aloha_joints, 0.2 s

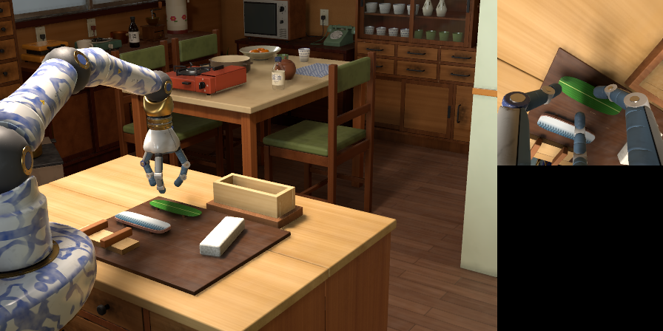R joints -29 72 -34 49 35 67 95, 668 170 72, 0 -1 -100, -5 -100 1, 53, tips 0 -40 146, 27 16 144, -27 15 144. Torso joints 548. Base. Camera -630 -933 696, 79 52 -33, 54 -84 -3
[-0.506, 1.249, -0.595, 0.853, 0.603, 1.173, 1.658, 0.37, 0.000, -0.040, 0.146, 0.027, 0.016, 0.144, -0.027, 0.015, 0.144, 0.548, 0.000, 0.000, 0.000]

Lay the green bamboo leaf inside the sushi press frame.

[-0.516, 1.289, -0.585, 0.832, 0.616, 1.161, 1.704, 0.49, 0.000, -0.043, 0.147, 0.037, 0.021, 0.147, -0.037, 0.022, 0.147, 0.549, 0.000, 0.000, 0.000]
